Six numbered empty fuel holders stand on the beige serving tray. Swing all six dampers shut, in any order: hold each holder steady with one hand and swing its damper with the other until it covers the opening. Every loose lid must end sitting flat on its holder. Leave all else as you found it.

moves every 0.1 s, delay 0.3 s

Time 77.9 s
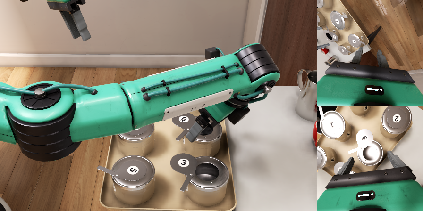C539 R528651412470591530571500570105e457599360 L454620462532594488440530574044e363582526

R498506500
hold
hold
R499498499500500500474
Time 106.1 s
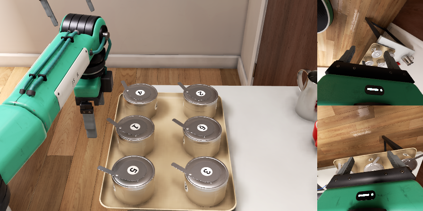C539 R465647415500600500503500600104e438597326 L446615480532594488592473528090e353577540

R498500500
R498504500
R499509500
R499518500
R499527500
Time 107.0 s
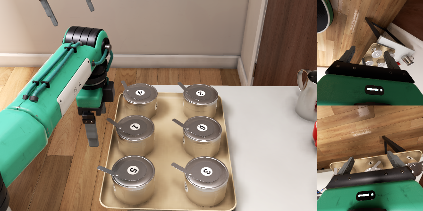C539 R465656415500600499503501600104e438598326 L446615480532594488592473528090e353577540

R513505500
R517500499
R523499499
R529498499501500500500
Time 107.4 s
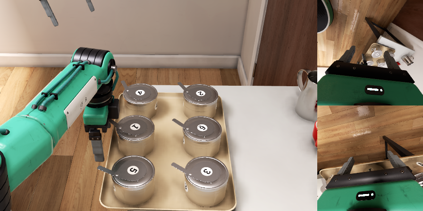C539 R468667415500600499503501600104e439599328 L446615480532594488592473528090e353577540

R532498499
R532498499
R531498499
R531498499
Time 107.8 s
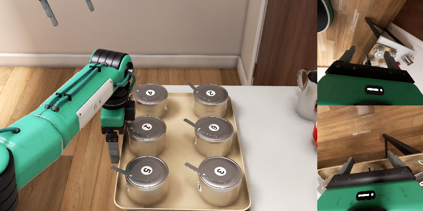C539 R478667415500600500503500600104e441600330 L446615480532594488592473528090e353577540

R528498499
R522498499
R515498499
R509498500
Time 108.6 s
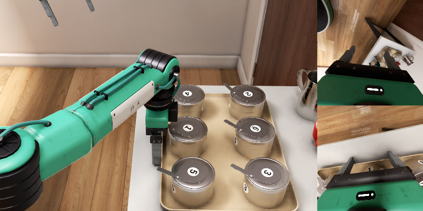C539 R500667414499600500503500600104e447602338 L446615480532594488592473528090e353577540

R485483500
R483465501
R484449500e498490495
R485446500e499490497
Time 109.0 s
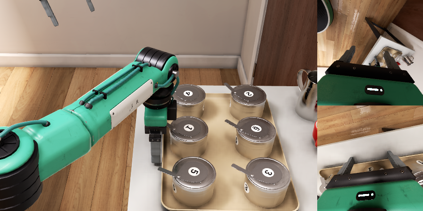C539 R499665414500600500503500600104e446602337 L446615480532594488592473528090e353577540

R487452501e501493500
R491465500e502495502
R494479500
R496490500
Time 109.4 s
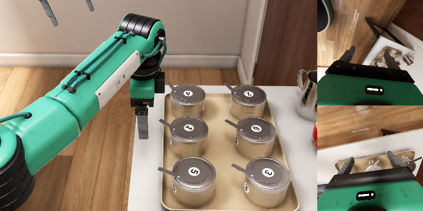C539 R492645414500600500503500600104e444598334 L446615480532594488592473528090e353577540

hold
hold
hold
hold
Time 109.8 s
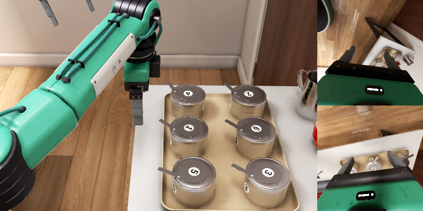C539 R491637414500600500503500600104e444597334 L446615480532594488592473528090e353576540

hold
hold
hold
hold
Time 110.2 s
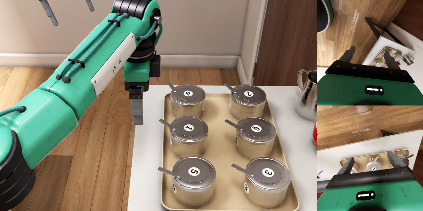C539 R491637414500600500503500600104e444597334 L446615480532594488592473528090e353576540

hold
hold
hold
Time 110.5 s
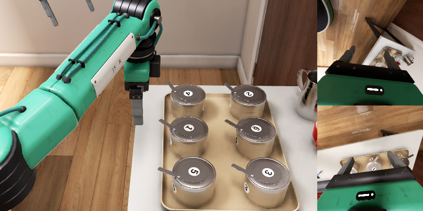C539 R491637414500600500503500600104e444597334 L446615480532594488592473528090e353576540

hold
hold
hold
hold
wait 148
done
